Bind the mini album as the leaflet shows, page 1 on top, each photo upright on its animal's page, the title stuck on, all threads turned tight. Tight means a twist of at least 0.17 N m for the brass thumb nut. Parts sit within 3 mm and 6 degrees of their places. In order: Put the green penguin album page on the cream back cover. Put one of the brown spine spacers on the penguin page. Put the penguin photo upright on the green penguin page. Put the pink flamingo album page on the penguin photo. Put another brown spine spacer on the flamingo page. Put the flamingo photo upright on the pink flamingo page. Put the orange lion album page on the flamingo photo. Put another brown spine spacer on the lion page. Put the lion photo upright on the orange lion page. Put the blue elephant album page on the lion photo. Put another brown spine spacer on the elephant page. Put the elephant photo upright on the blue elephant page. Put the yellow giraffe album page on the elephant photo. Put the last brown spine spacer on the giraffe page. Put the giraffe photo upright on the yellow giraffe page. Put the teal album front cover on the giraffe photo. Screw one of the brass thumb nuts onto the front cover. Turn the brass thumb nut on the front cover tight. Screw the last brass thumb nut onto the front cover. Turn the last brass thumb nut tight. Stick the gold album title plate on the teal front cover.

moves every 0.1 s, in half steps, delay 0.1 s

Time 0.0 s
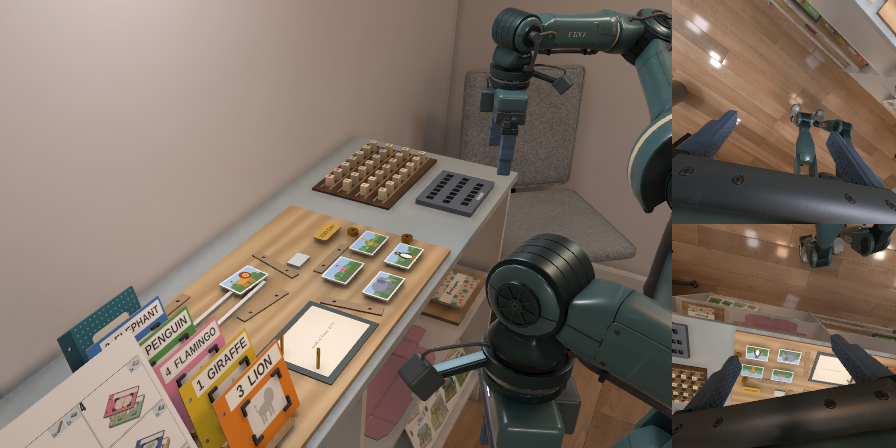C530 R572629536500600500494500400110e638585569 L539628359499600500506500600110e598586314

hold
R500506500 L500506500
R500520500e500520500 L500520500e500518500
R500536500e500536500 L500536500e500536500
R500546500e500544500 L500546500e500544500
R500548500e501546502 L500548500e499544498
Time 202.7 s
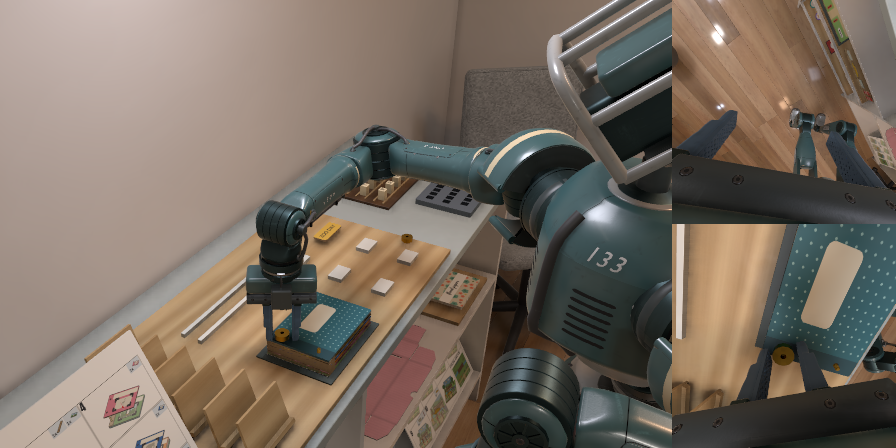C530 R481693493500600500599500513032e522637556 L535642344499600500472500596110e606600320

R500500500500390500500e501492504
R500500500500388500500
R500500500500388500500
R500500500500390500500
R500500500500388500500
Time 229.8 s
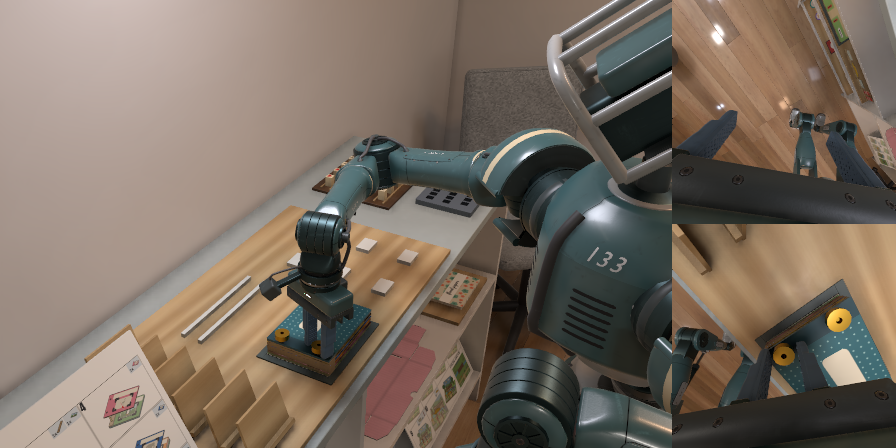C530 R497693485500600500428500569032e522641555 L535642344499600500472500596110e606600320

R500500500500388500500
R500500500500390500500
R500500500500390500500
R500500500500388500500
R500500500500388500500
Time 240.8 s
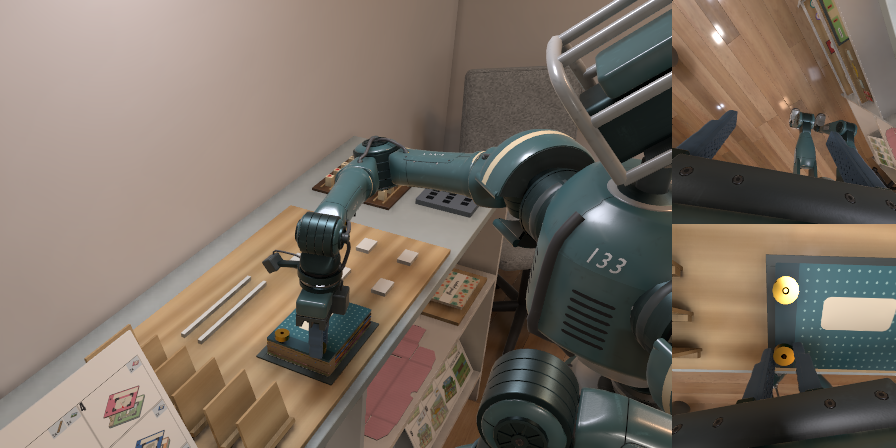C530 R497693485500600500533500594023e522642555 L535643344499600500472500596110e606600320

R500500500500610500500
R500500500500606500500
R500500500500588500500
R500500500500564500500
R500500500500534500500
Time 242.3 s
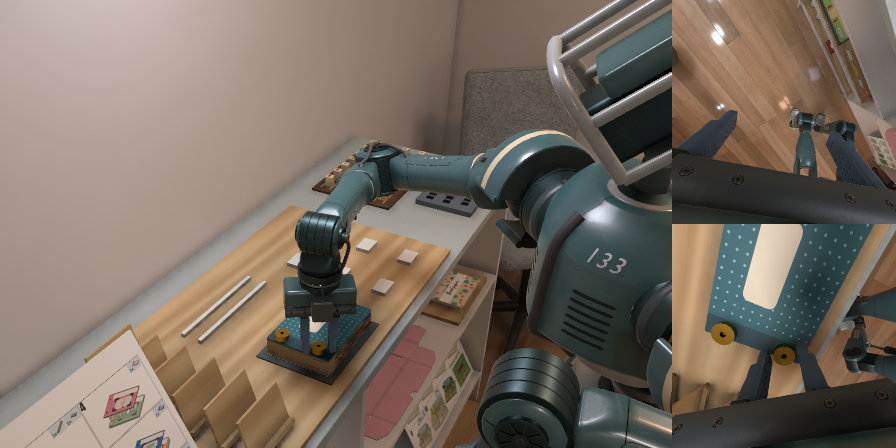C530 R497693485500600500599500517031e523644555 L535642344499600500472500596110e606600320

R500500500500400500500
R500500500500390500500
R500500500500388500500
R500500500500390500500
R500500500498390501500
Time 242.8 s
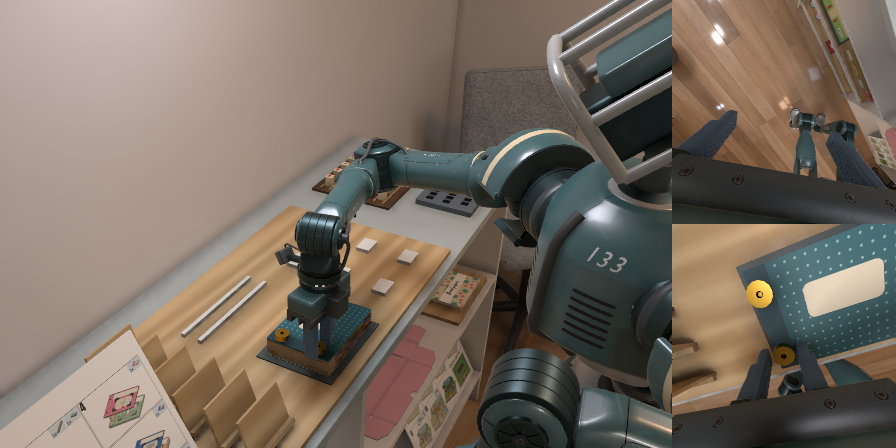C530 R497693485500600500546500589031e523642555 L535643344499600500472500596110e606600320

R500500500498388501500
R500500500500388500500
R500500500500388500500
R500500500500388500500e496486501
R500500500501390502500
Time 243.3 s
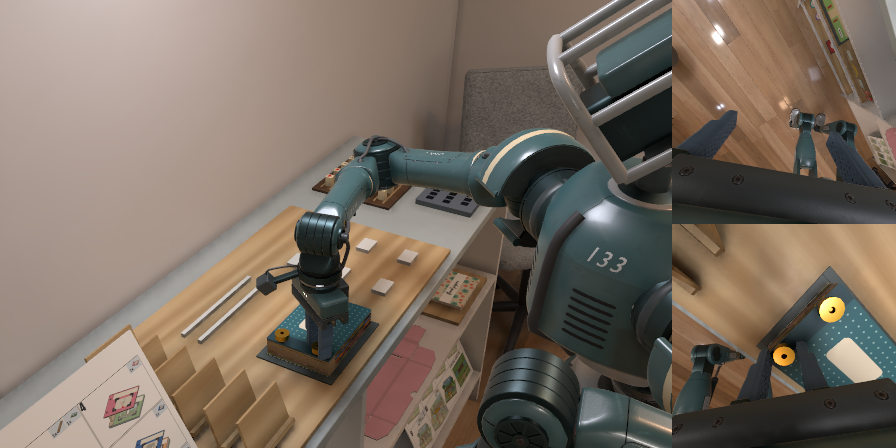C530 R497693485501600500444500583031e522641555 L535643344499600500472500596110e606600320

R500498500501388502500
R500500500500388500500
R500500500500388500500
R500500500500390500500
R500500500500390500500
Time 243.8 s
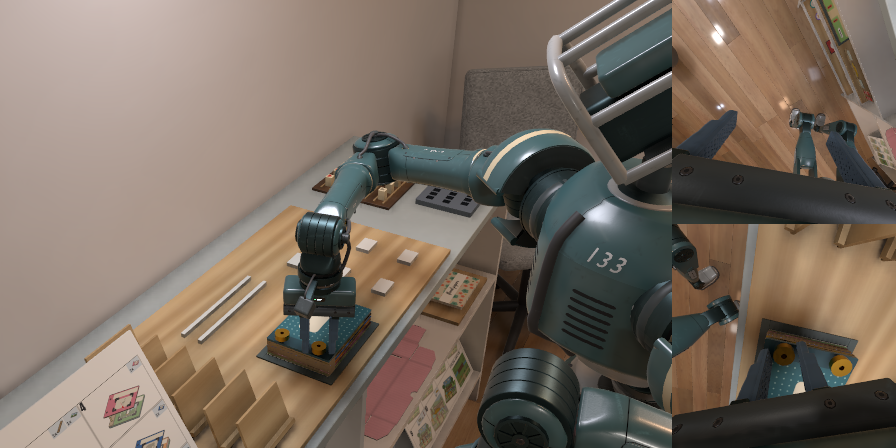C530 R497693485500600500400500491031e522639556 L535642344499600500472500596110e606600320

R500500500500388500500
R500500500500388500500
R500500500500388500500
R500500500500388500500
R500500500500390500500e498488501
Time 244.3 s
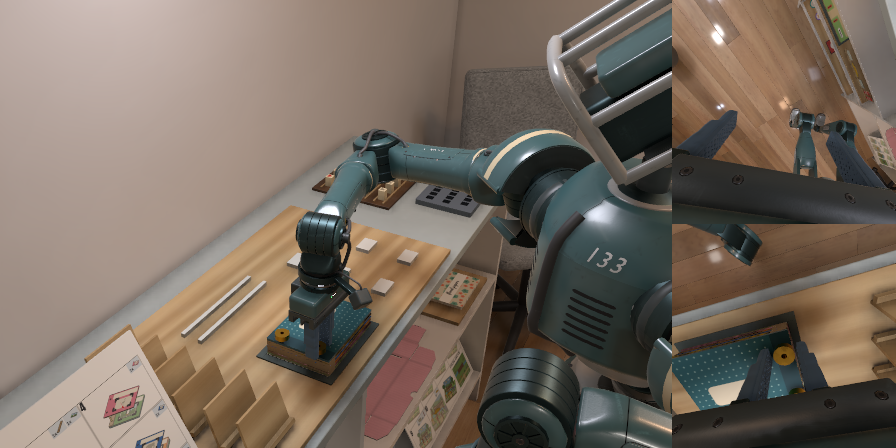C530 R497693485500600500460500408031e522638556 L535642344499600500472500596110e606600320

R500500500500390500500
R500500500500388500500
R500500500500392500500
R500500500500412500500
R500500500500438500468
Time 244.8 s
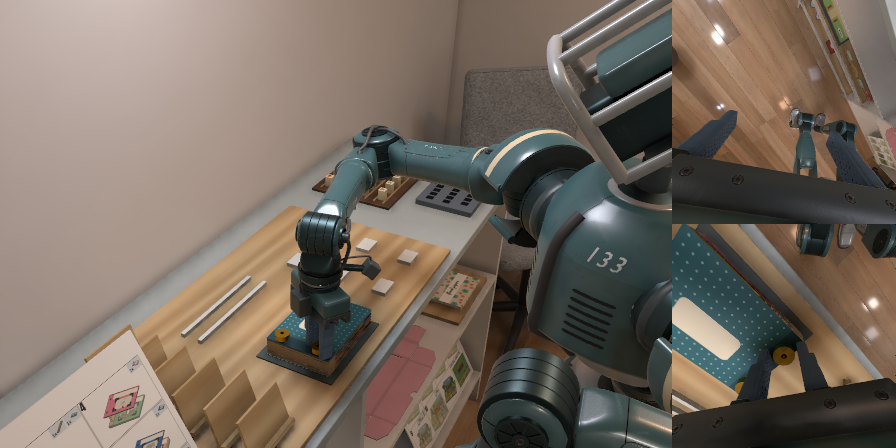C530 R497693485500600500560500420031e522636556 L535642344499600500472500596110e606600320

R500500500500466500500
hold
hold
R500500500500504500500
R500500500500524500500
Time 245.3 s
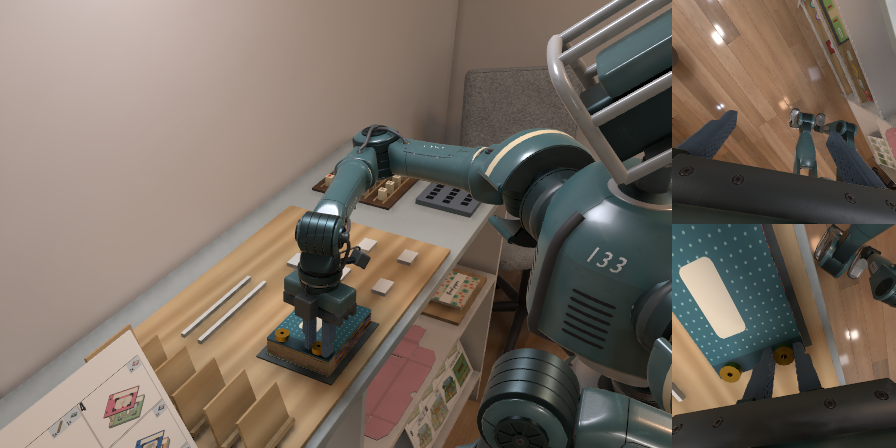C530 R497693485500600500581500441023e522636556 L535642344499600500472500596110e606600320

R500500500500550500500
R500500500500580500500
R500500500500602500500
R500500500500612500500e500502500
R500500500500614500500
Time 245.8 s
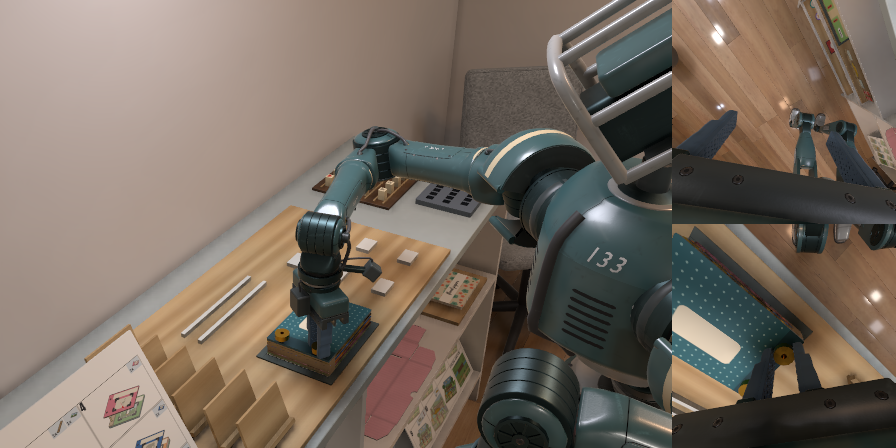C530 R497693485500600500536500407023e522637556 L535642344499600500472500596110e606600320

R500500500499614498500
R500500500499614498500
R500500500500612500500
R500500500500612500500e499500498
R500500500500614500500
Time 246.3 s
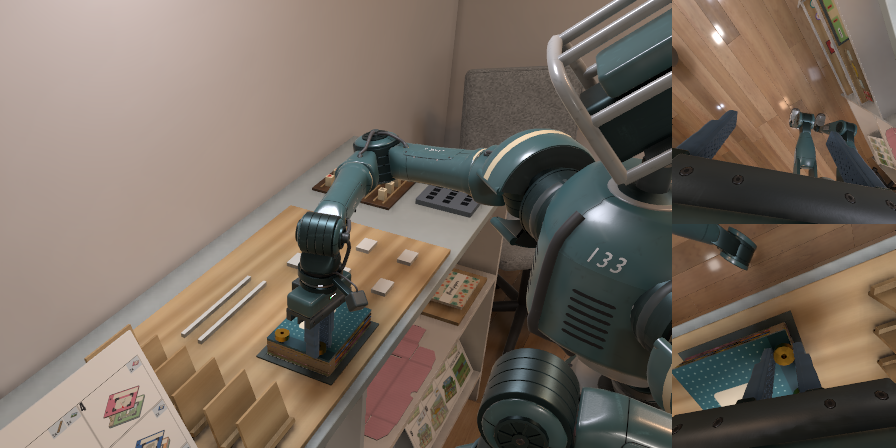C530 R497693485500600500434500425023e522639556 L535642344499600500472500596110e606600320

R500500500500614500500
R500500500499614498500
R500500500499608498500
R500500500500584500500
R500500500500558500500
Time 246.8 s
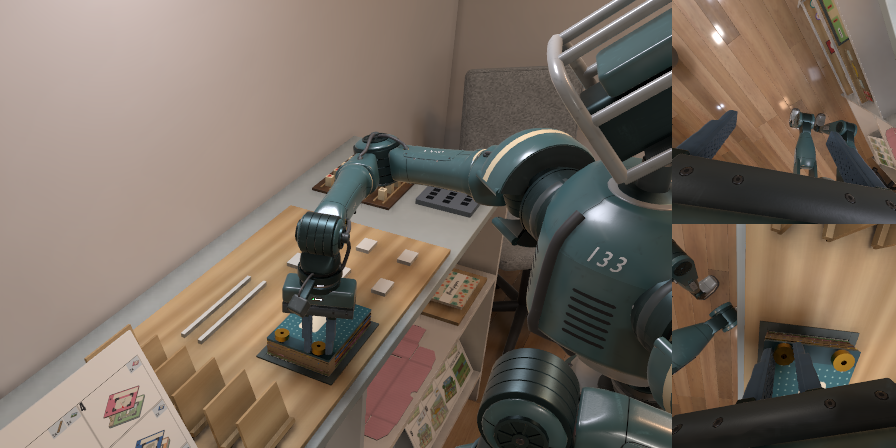C530 R497693485500600500403500522023e522640556 L535642344499600500472500596110e606600320

R500500500499546498500
R500500500499544498500e498494501
R500500500499544498500
R500500500499542498500
R500500500500542500500
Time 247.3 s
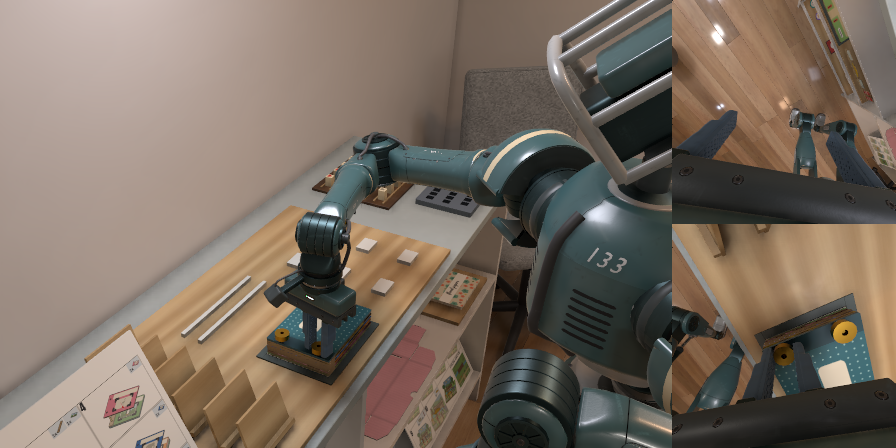C530 R497693485500600500424500565023e522640556 L535643344499600500472500596110e606600320

R500500500500544500500
R500500500499544498500
R500500500500544500500
R500500500500544500500
R502500499498542501500
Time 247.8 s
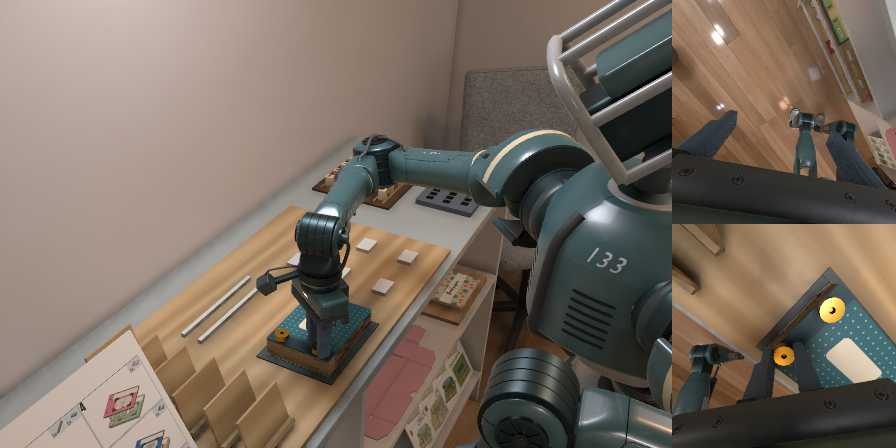C530 R497693485500600501457499590023e522641555 L535642344499600500472500596110e606600320

R502500499498532501500
R500500500499522498500
R500500500499516498500
R500500500500516500500
R500500500500498500500
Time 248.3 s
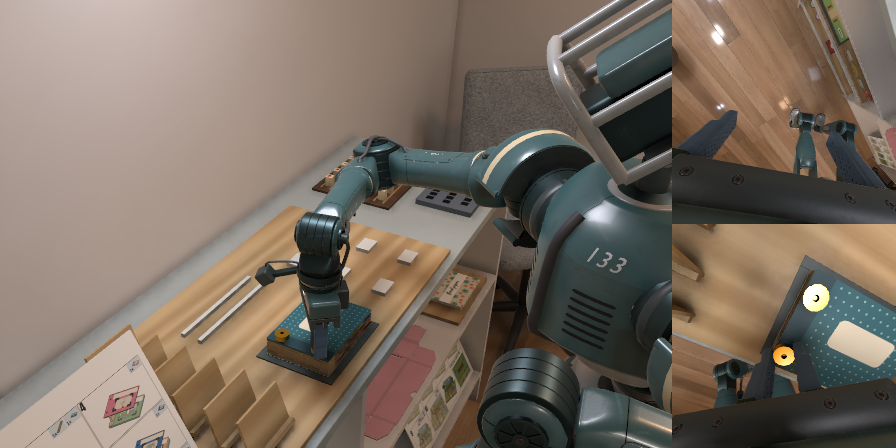C530 R497693485500600500482500598023e522641555 L535642344499600500472500596110e606600320

hold
hold
hold
hold
R500500500500498500516
hold
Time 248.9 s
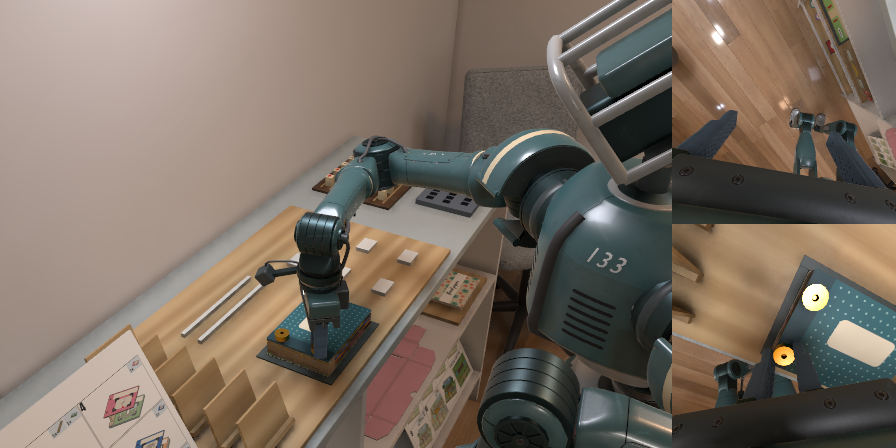C530 R497693485500600500482500598023e522642555 L535642344499600500472500596110e606600320

hold
hold
R500498500
R500486500
R500474506500498500507
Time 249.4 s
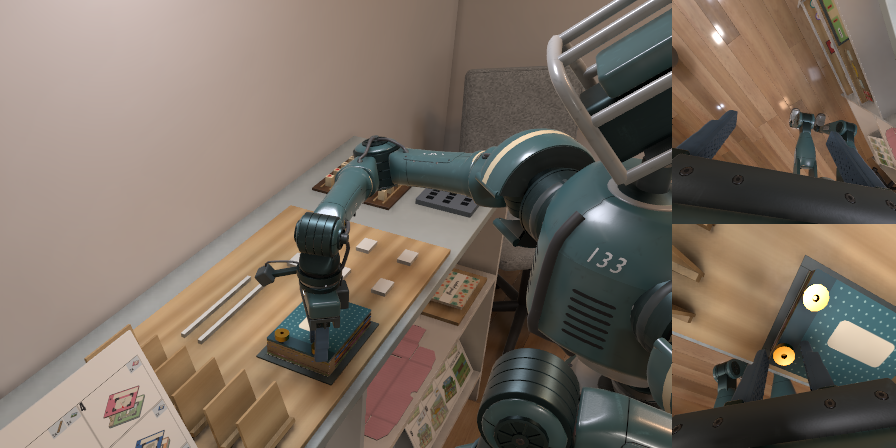C530 R497693485500600500481500598039e522641555 L535642344499600500472500596110e606600320

R500466525500494500500
R501466551500488500500
R502480584500480500500
R503496611500474500500
R502504622500472500500
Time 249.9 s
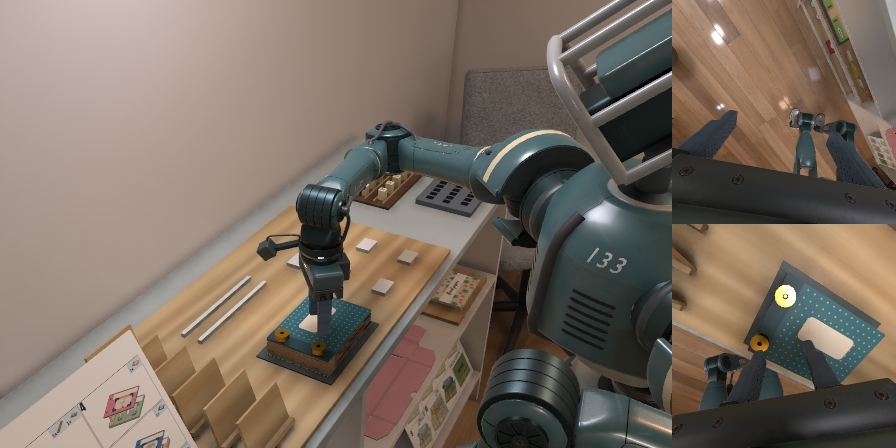C530 R497686496500600500472500596046e530636564 L535643344499600500472500596110e606600320

R502506622500472500500
R502504622500470500500
R502504622500470500500
R504504621500470500500
R504504623502470499500
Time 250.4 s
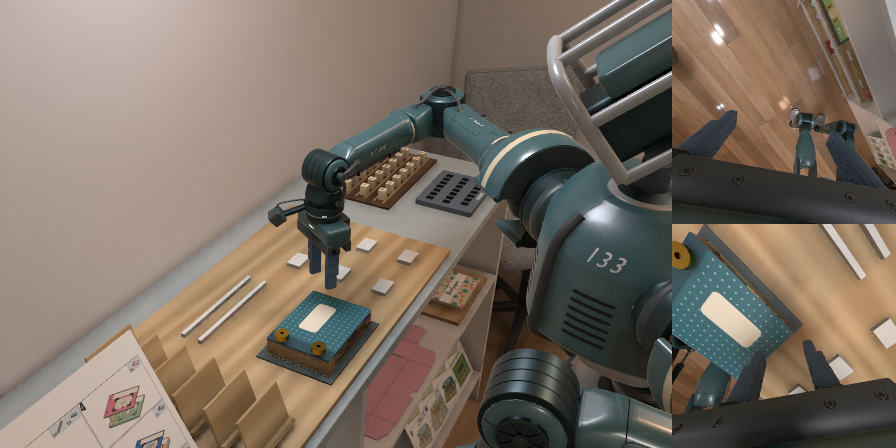C530 R498687530500600500447500585046e555623578 L535642344499600500472500596110e606600320

R502504624502470499500e556472510
R502504622500470500500e547482506
R501504620500472500500
R502504622502472499500
R502504622501470502500
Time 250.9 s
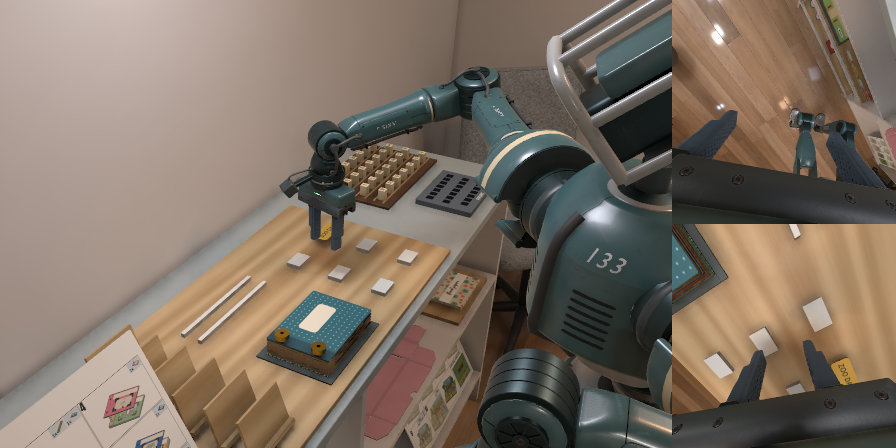C530 R498688564500600500426501567046e570615581 L535642344499600500472500596110e606600320

R505506617500470500500
R502514599502476499500
R501522574502482499500
R501526541
R499524513501496502500
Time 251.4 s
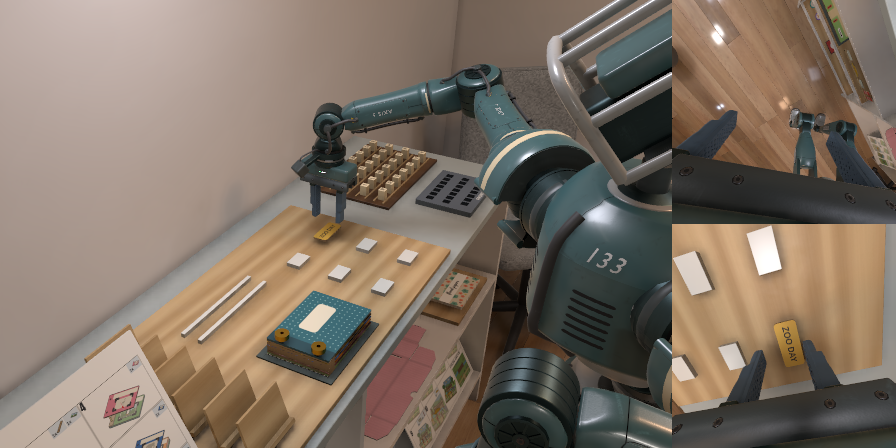C530 R499691593500600500412501548046e570615581 L535642344499600500472500596110e606600320

R500514500
hold
hold
R500502500
R500508500
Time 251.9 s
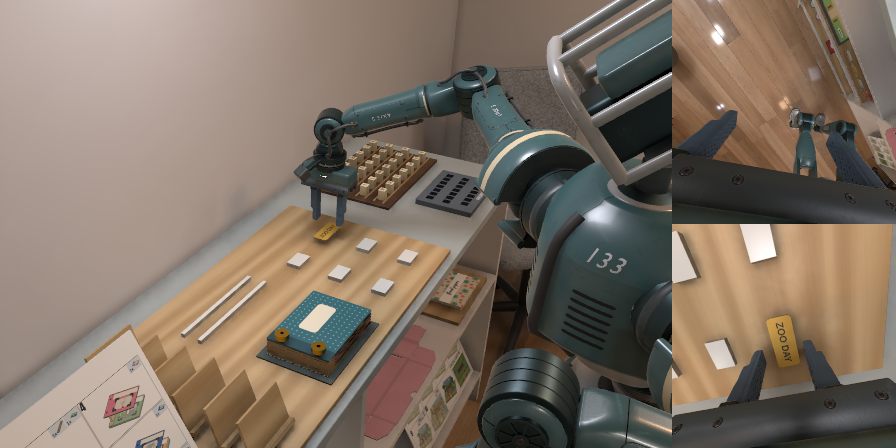C530 R499694595500600500411500546046e569615581 L535642344499600500472500596110e606600320

R499516498
R498522499
R498524499
R500522500
R500516500
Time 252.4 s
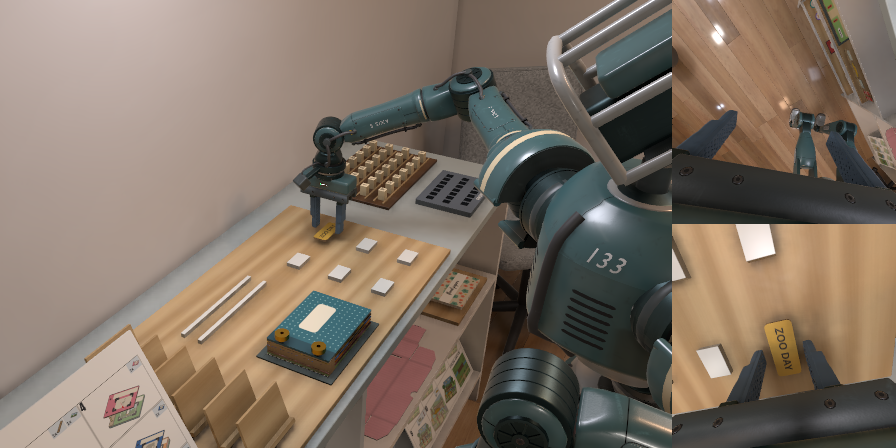C530 R499700595500600500411500546046e568616580 L535642344499600500472500596110e606600320

R500508500
hold
hold
R500500500500500500460
R500500500500500500460
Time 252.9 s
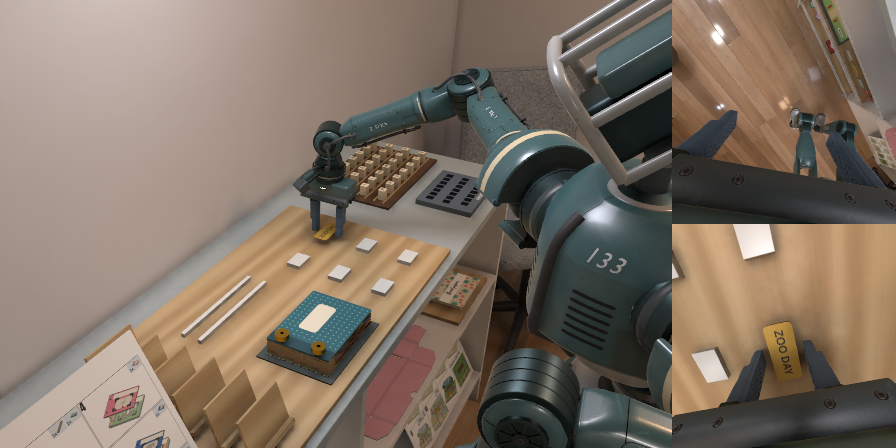C530 R499701595500600500411500546045e567617580 L535642344499600500472500596110e606600320

R500500500500500500460
hold
hold
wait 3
R500488500
R501472496e509498502
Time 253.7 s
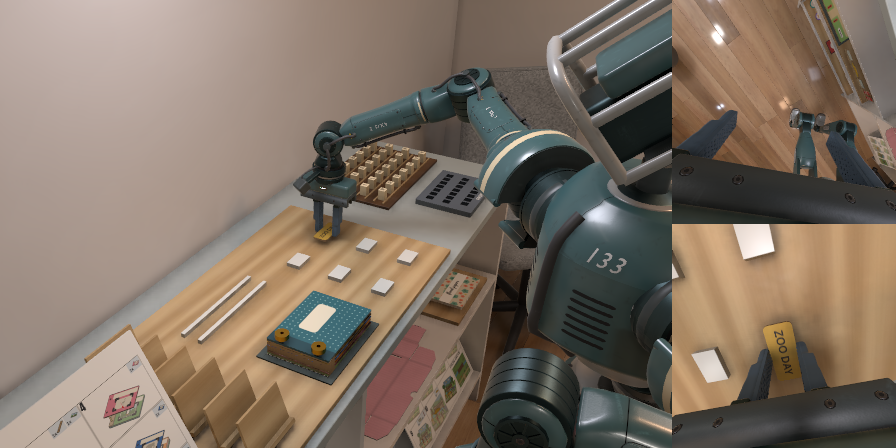C530 R499701595500600500411500546031e567617580 L535642344499600500472500596110e606600320

R499450482e521498502
R497440459e519490501
R498456422e515488500
R497482389499500498500e500500500
R495494375
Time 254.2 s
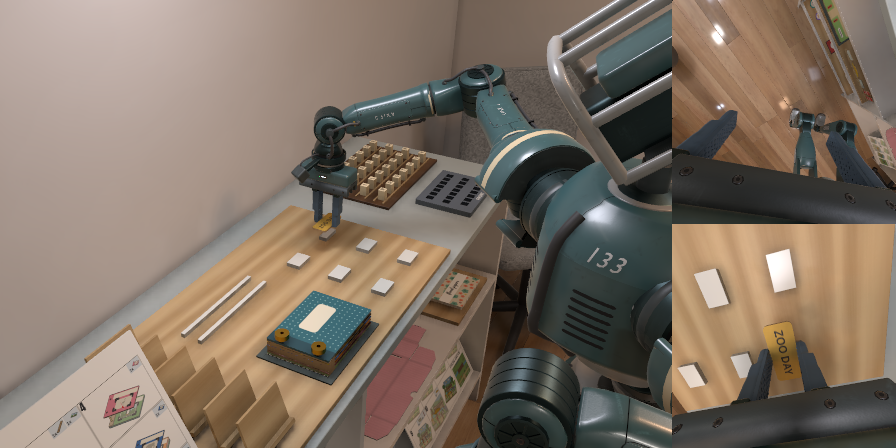C530 R499689581500600500411499546031e571615581 L535642344499600500472500596110e606600320

R495498373
R497500372
R497500372
R495500373
R495498373
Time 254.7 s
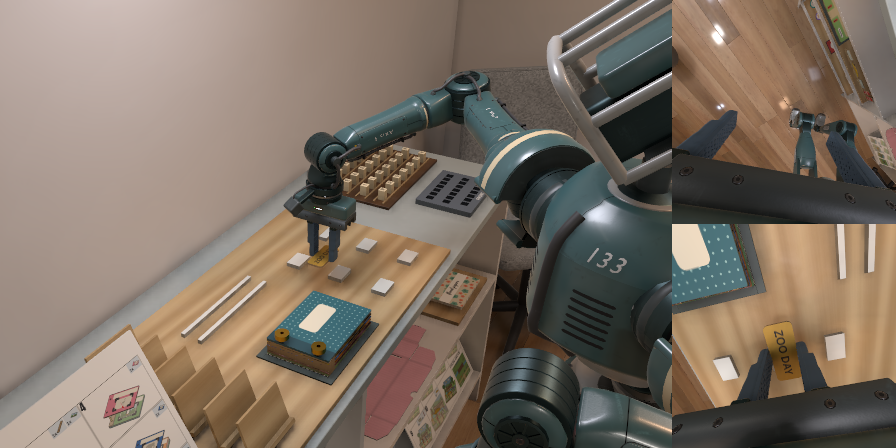C530 R497689546500600501411500546031e564618580 L535642344499600500472500596110e606600320

R495498373
R496500377
R495502389
R496504410e435530468
R497514445e458516476
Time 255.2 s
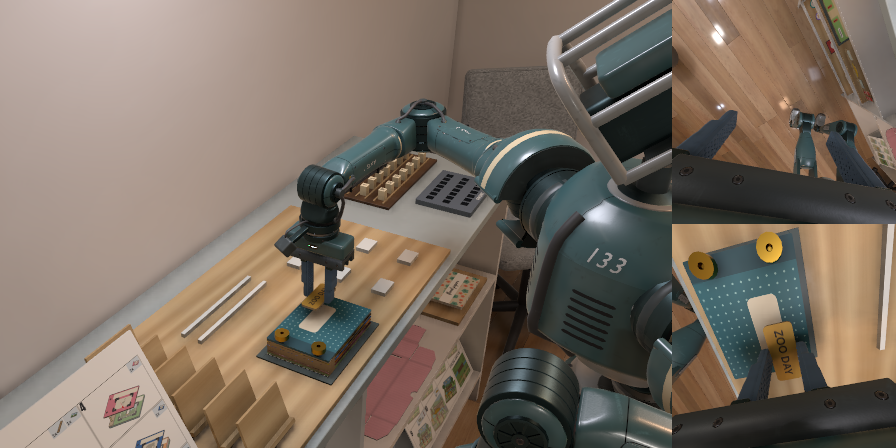C530 R496689513500600500411500546031e544630573 L535642344499600500472500596110e606600320

R498520476e483510490
R500516494e498508499
hold
hold
hold
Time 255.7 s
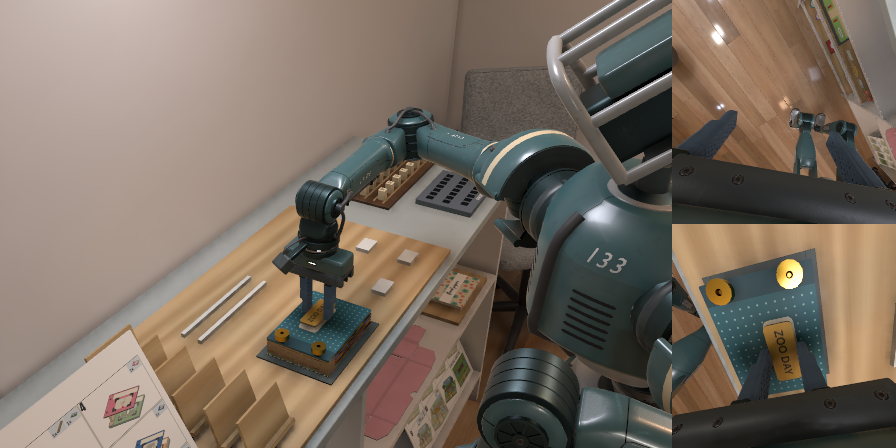C530 R496692508500600500411500546031e538633570 L535642344499600500472500596110e606600320

R500506500
R500510500
R500510500
R500508500
R500508500
R500506500
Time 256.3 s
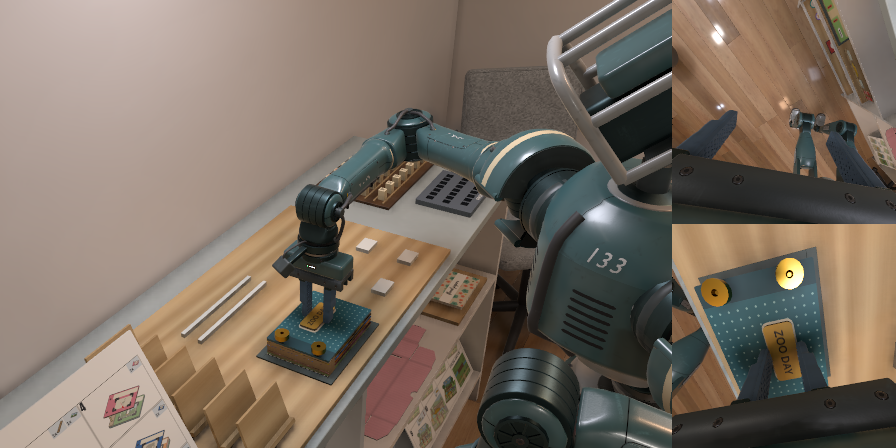C530 R496694508500600500411500546031e538633570 L535642344499600500472500596110e606600320

R500508500
R502510499
R502512499
hold
hold
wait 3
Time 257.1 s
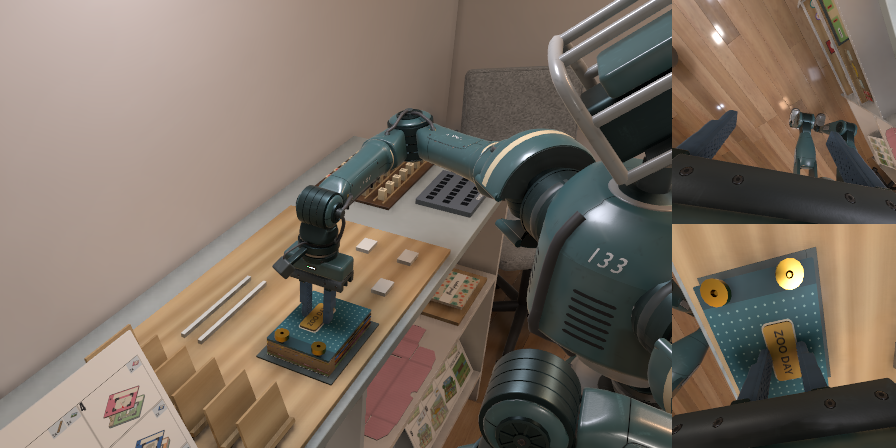C530 R496694508500600501411499546031e538633570 L535643344499600500472500596110e606600320

hold
R502508499
R502504499499500498513
hold
R500502500
hold
R502500499
R502490499
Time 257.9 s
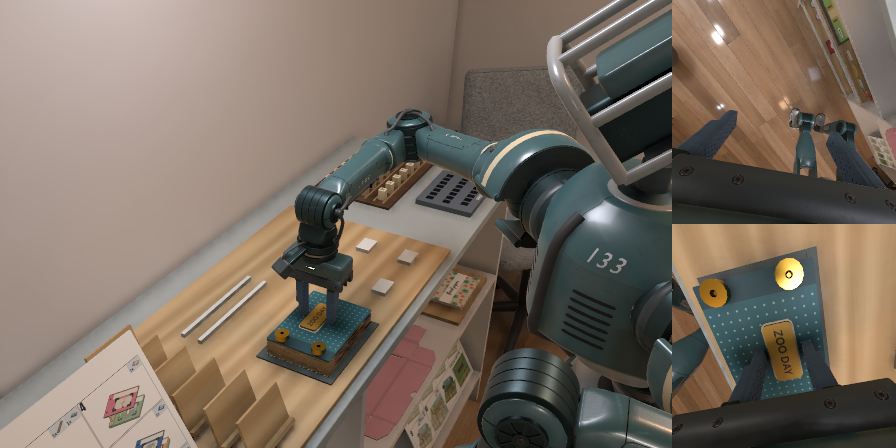C530 R495694508500600500411500546044e538634570 L535642344499600500472500596110e606600320

R500476500500500500516
R503452505
R508430514
R523418531
R534416549502500499500
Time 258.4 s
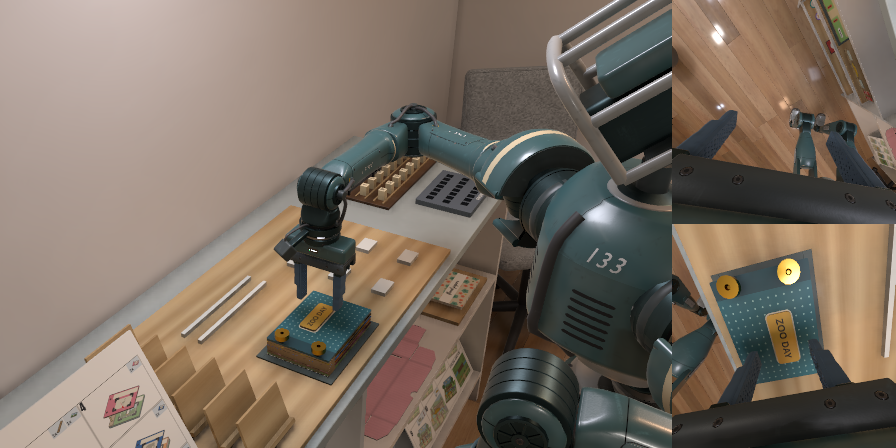C530 R497684509500600500411500546060e540631571 L535642344499600500472500596110e606600320

R537426552
R533440545
R523460531
R513476519
R506490509
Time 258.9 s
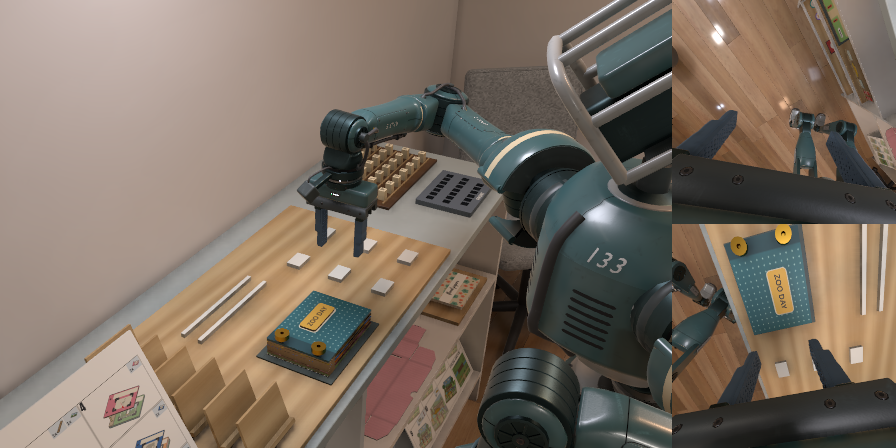C530 R505666521500600501411499546060e553623577 L535642344499600500472500596110e606600320

hold
hold
hold
hold
hold
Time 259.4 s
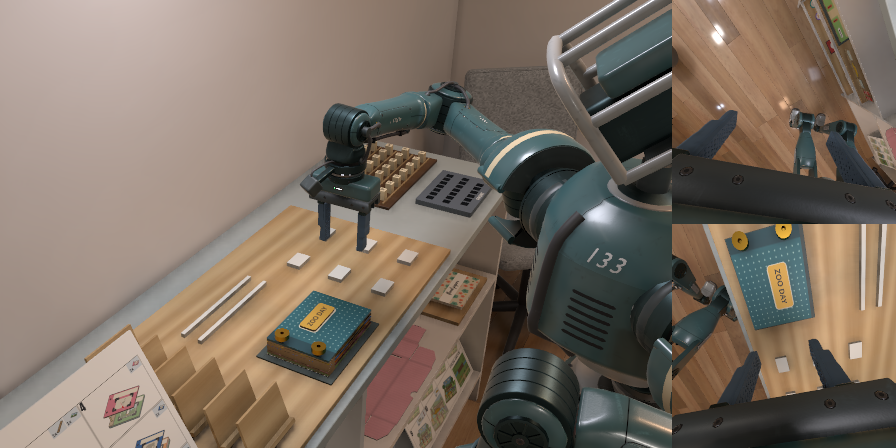C530 R506664522500600501411500546060e554622578 L535642344499600500472500596110e606600320

hold
hold
hold
hold
hold
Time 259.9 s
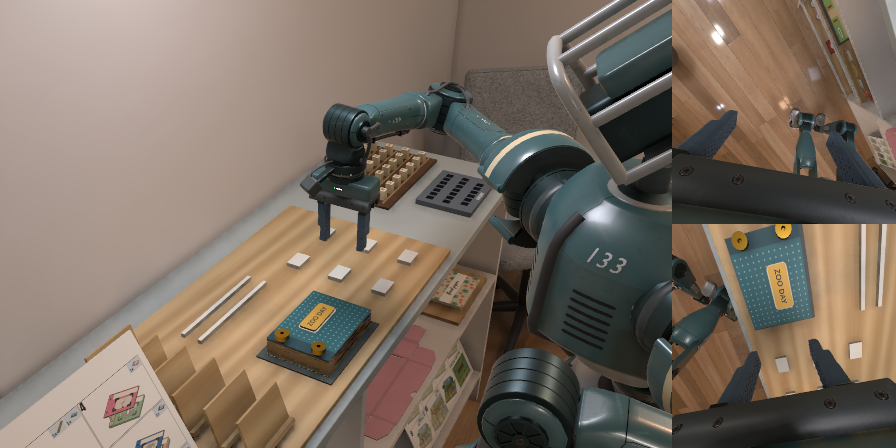C530 R506664522500600501411500546060e554623578 L535642344499600500472500596110e606600320

done
